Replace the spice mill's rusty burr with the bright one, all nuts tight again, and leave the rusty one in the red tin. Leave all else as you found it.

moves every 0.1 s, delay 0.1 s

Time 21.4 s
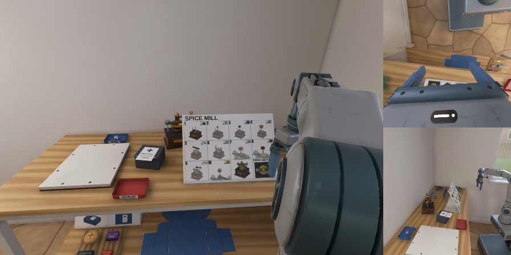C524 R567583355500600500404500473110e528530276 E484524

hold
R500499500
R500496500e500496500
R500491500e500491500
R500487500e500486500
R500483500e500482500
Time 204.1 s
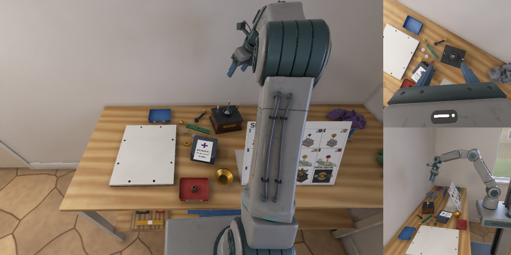C549 R544607418481594527580500560073e536537319 E497549

R488484430496482497505
R489490428496482497500
R489494427496482496505
R488496426496481496500
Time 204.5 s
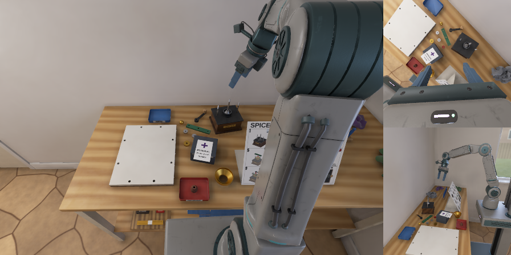C549 R539600390479596518563499578083e535526297 E497549

R488498426497481496505
R489507428497482496500
R490519432497482496506
R491536443497482496500
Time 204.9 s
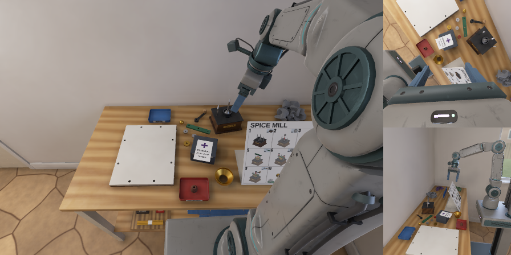C549 R535601361482598509542499591094e534520273 E497549

R493551455497482496505
R496563471498482495500
R499569484499482495505
R500571494499482495500
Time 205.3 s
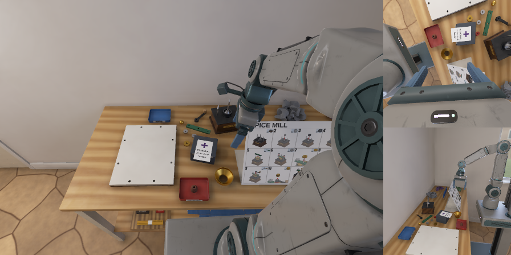C549 R533621345487599503517499599104e535520264 E497549

R501572498499483496500
R501571500500483496500
R501571500501483495500
R501571500501482495500
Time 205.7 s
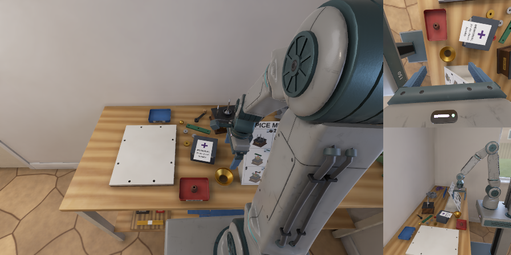C549 R533651343492600499493500600104e533522285 E497549

R501570500501483495500
R502564501501484496500
R501553501502487497500
R500532500502492498500
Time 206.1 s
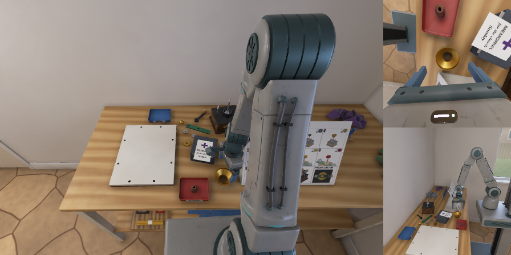C549 R534678343499600499469501595104e532533313 E497549

R500512500501497499500
hold
hold
hold
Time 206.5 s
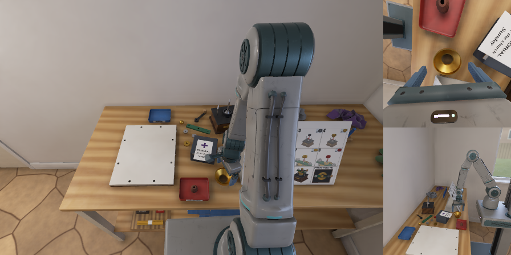C549 R534684343500600500465500594104e532539322 E497549

hold
R500514500
R501527500
R501529500
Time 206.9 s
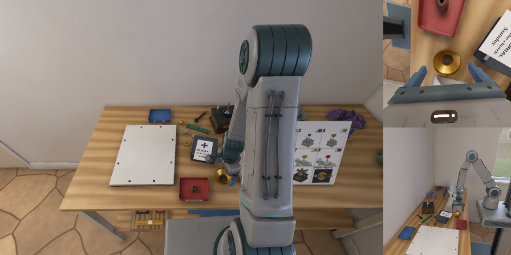C549 R534687344500600500465500594104e532540324 E497549

R500519500
R500509499
R500503500
hold
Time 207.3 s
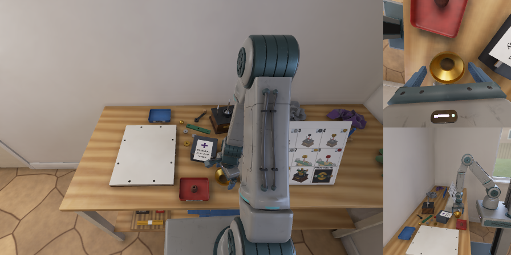C549 R534694343500600500465500594104e534547332 E497549

hold
R500500500500500500460
R500500500500500500460
R500500500500500500460
R500500500500500500490
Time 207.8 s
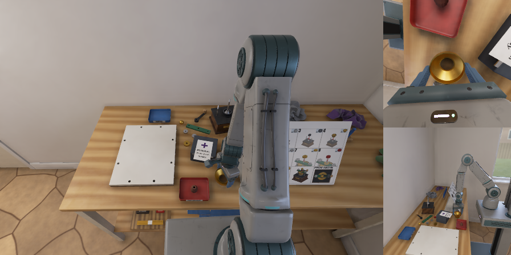C549 R534694343500600500465500594083e534547332 E497549

R500500500500500500490
R500500500500500500490
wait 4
R500494500
R500485500
R500465499
R500446499500501500500
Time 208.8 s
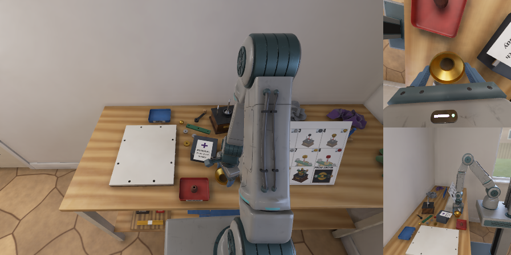C549 R534692343500600500465500594083e533545329 E497549

R500433499500502500500e493455432
R500429500500502500500
R501428500500502500500
R500428500
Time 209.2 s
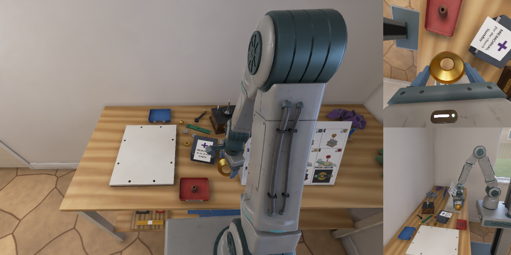C549 R534667343500600500467500594083e531529305 E497549

R500428500500502500500
R501429501
R501429505500502500500
R502431511
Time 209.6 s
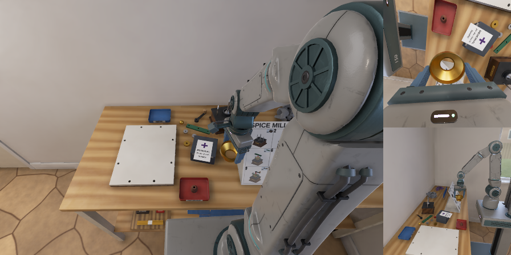C549 R534638343500600500469499595083e533521277 E497549

R504441528499502500500
R506456545499502500500
R508480561
R509501567500502500500
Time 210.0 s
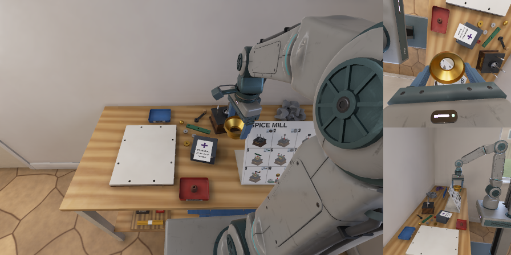C549 R535615353500600500472500596083e534520272 E497549

R510517568
R510524568501502500500
R510528567501502500500
R510528566501502500500
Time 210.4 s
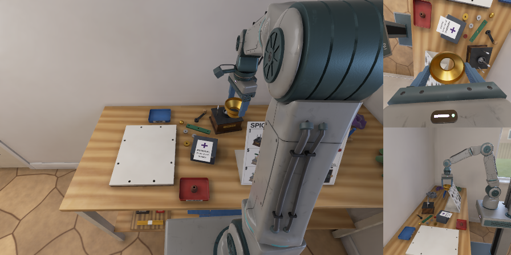C549 R539619380500600499474501596083e531526298 E497549

R510528566501502500500
R510528567
R509529567501502500500
R509530565
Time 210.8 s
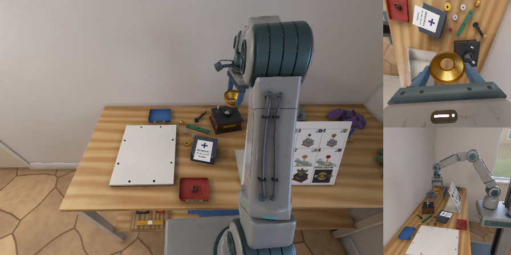C549 R543630406500600499476501597083e532541324 E497549

R508530557501502500500
R508527547
R505517528
hold
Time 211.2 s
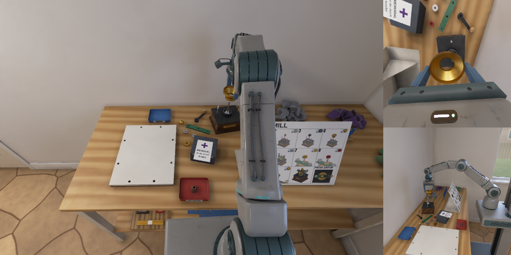C549 R546642429500600499478501598083e534562344 E497549

R500500501
hold
hold
hold
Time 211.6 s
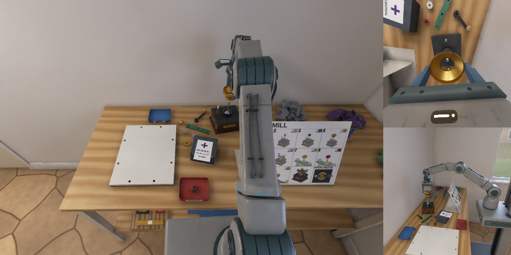C549 R546644432500600500478500598083e535566346 E497549

R501512500
R501526501
R501536500
R500534500
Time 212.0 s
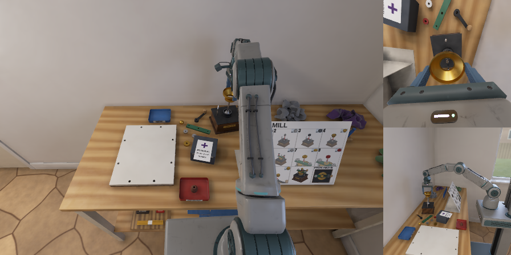C549 R547649432500600500478500598083e535568348 E497549

R500534499
R500534500
R500530501
R500523500
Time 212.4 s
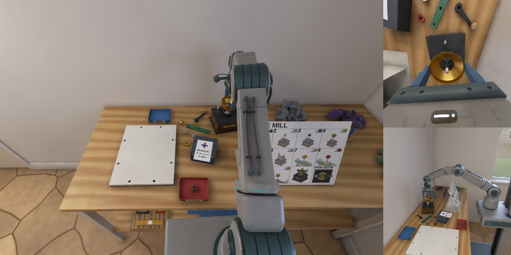C549 R547664432500600500478500598083e535573350 E497549

R500517500
R500512500
R500506500
hold
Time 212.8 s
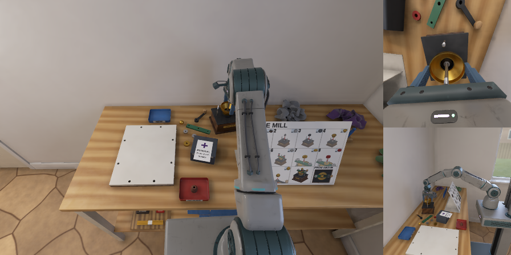C549 R547672432500600500478500598083e535577352 E497549

hold
hold
R500501500500501500520
hold
R500501499500500500500
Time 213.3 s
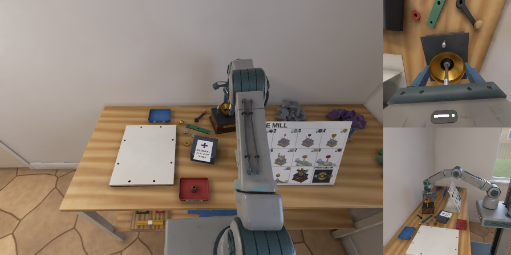C549 R547672432500600500479500598085e535577352 E497549

hold
hold
hold
R500483501
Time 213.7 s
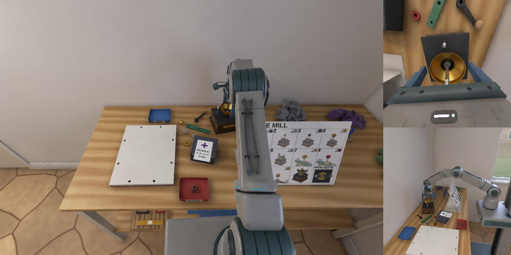C549 R546672432500600500479500598103e535577352 E497549

R500466500
R500451500
R497452498500497500500
R483464495500479500500
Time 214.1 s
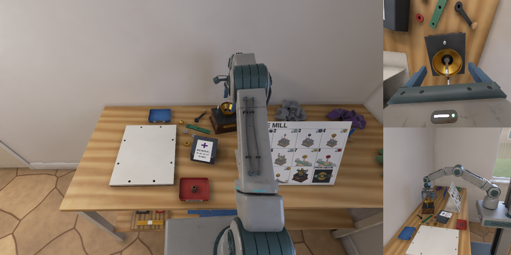C549 R546661432500600500479500598103e535572350 E497549

R466480490500460500495
R454496487500449499500
R451506486500447499484
R452514486500446500500
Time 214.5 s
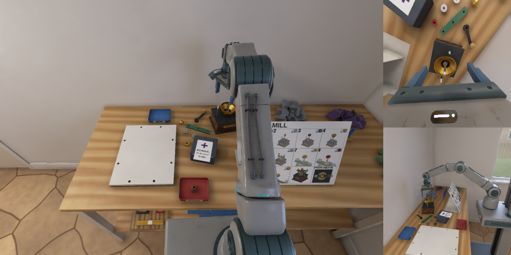C549 R535651429500600500438500578098e532564345 E497549

R454519487500446500484
R459526489500447500500
R464534490500447500485
R473542493500447500500
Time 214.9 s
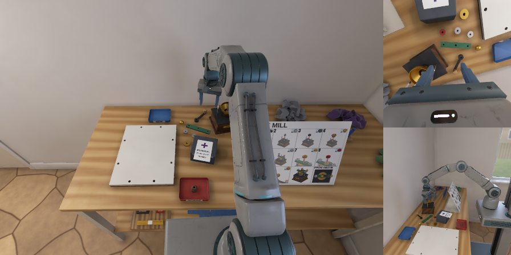C549 R517659424500600500401500514066e528562344 E497549

R480546495500447500493
R487549496500447500500
R492550498500447500500
R496547499500451500500
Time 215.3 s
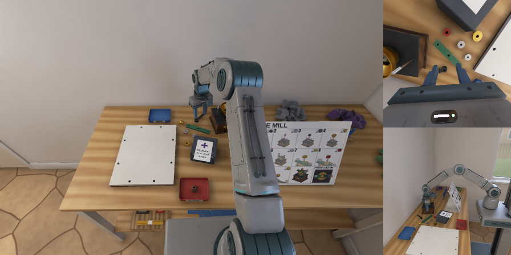C549 R508677421500600500418500443044e528570349 E497549

R499541500501458500500
R499525500501474500500
R500509500500489500500
hold
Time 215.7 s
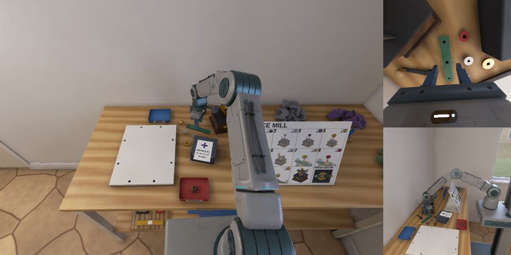C549 R506693420500600500462500408044e531581354 E497549

hold
hold
R500512500
R500523500500501501500
R500525500
